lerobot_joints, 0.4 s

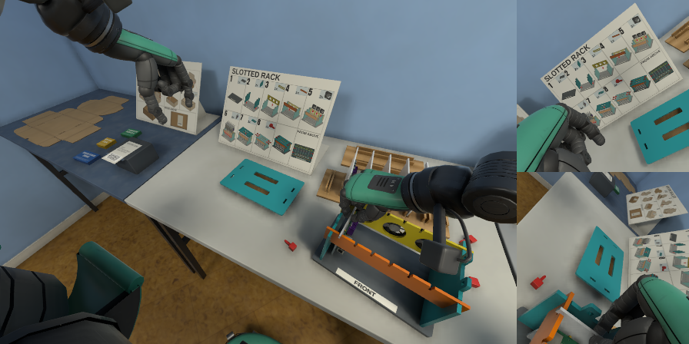R joints 76 48 -74 123 72 -56 -5, 422 -2 929, 17 4 -98, 23 97 8, 0, tips 16 40 124, 16 53 126, 6 45 63, -10 43 56, -22 42 51. L joints 109 100 -66 130 93 -86 30, 376 358 1125, -1 0 -100, -100 1 1, 36, tips 15 -12 125, 15 -82 125, 6 -44 74, -10 -40 66, -21 -39 59. Torso joints 233. Base. Head 28 37. Camera 136 41 1288, 62 37 -69, 46 -88 -6
{"right_j1.pos": 75.9, "right_j2.pos": 47.7, "right_j3.pos": -73.5, "right_j4.pos": 123.4, "right_j5.pos": 72.0, "right_j6.pos": -55.7, "right_j7.pos": -5.4, "right_grip.pos": 0, "right_thumb_x.pos": 15.8, "right_thumb_y.pos": 40.4, "right_thumb_z.pos": 124.0, "right_index_x.pos": 16.3, "right_index_y.pos": 53.3, "right_index_z.pos": 125.6, "right_middle_x.pos": 6.5, "right_middle_y.pos": 44.7, "right_middle_z.pos": 63.2, "right_ring_x.pos": -9.9, "right_ring_y.pos": 43.1, "right_ring_z.pos": 55.7, "right_little_x.pos": -21.9, "right_little_y.pos": 42.2, "right_little_z.pos": 51.0, "left_j1.pos": 109.0, "left_j2.pos": 100.2, "left_j3.pos": -65.6, "left_j4.pos": 129.6, "left_j5.pos": 93.0, "left_j6.pos": -86.5, "left_j7.pos": 30.0, "left_grip.pos": 37, "left_thumb_x.pos": 15.3, "left_thumb_y.pos": -11.9, "left_thumb_z.pos": 124.6, "left_index_x.pos": 15.1, "left_index_y.pos": -81.6, "left_index_z.pos": 125.4, "left_middle_x.pos": 6.2, "left_middle_y.pos": -43.7, "left_middle_z.pos": 74.1, "left_ring_x.pos": -9.8, "left_ring_y.pos": -40.1, "left_ring_z.pos": 65.8, "left_little_x.pos": -21.1, "left_little_y.pos": -39.5, "left_little_z.pos": 59.3, "t1.pos": 233.0, "forward.pos": 0.0, "left.pos": 0.0, "turn_left.pos": 0.0, "pan.pos": 27.9, "tilt.pos": 36.8}

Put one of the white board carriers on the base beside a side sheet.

{"right_j1.pos": 75.7, "right_j2.pos": 47.6, "right_j3.pos": -73.6, "right_j4.pos": 123.2, "right_j5.pos": 71.9, "right_j6.pos": -55.5, "right_j7.pos": -5.5, "right_grip.pos": 0, "right_thumb_x.pos": 17.2, "right_thumb_y.pos": 51.5, "right_thumb_z.pos": 120.0, "right_index_x.pos": 18.3, "right_index_y.pos": 42.1, "right_index_z.pos": 121.4, "right_middle_x.pos": 6.4, "right_middle_y.pos": 44.2, "right_middle_z.pos": 63.2, "right_ring_x.pos": -10.1, "right_ring_y.pos": 43.4, "right_ring_z.pos": 55.5, "right_little_x.pos": -21.5, "right_little_y.pos": 42.2, "right_little_z.pos": 51.2, "left_j1.pos": 109.0, "left_j2.pos": 100.2, "left_j3.pos": -65.6, "left_j4.pos": 129.6, "left_j5.pos": 93.0, "left_j6.pos": -86.5, "left_j7.pos": 30.0, "left_grip.pos": 37, "left_thumb_x.pos": 15.4, "left_thumb_y.pos": -12.0, "left_thumb_z.pos": 124.6, "left_index_x.pos": 15.1, "left_index_y.pos": -81.5, "left_index_z.pos": 125.3, "left_middle_x.pos": 6.2, "left_middle_y.pos": -43.7, "left_middle_z.pos": 74.2, "left_ring_x.pos": -9.9, "left_ring_y.pos": -40.0, "left_ring_z.pos": 65.8, "left_little_x.pos": -20.8, "left_little_y.pos": -39.5, "left_little_z.pos": 59.4, "t1.pos": 233.1, "forward.pos": 0.0, "left.pos": 0.0, "turn_left.pos": 0.0, "pan.pos": 27.9, "tilt.pos": 36.8}
